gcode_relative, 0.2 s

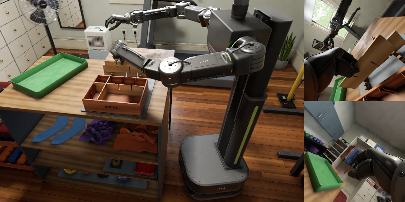R 658 -440 812, 76 12 -64, 64 10 76, 13, tips 12 27 105, 20 52 105, 5 52 105, -8 34 56, -18 33 50. L 584 -152 721, 20 -28 -94, 23 94 -23, 0, tips 12 -34 104, 21 -44 105, 4 -45 105, -8 -34 48, -18 -34 44. Base. Camera 523 908 1320, -7 -76 -64, -99 11 -2

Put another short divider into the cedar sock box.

T1 G91 G1 X0.0 Y0.0 Z0.0 A0.0 B0.0 C0.0 S13.2
T2 G91 G1 X3.6 Y12.9 Z3.6 A0.5 B0.1 C7.9 S0.0
T2 M100 (ring) -1.0 -0.9 -0.7
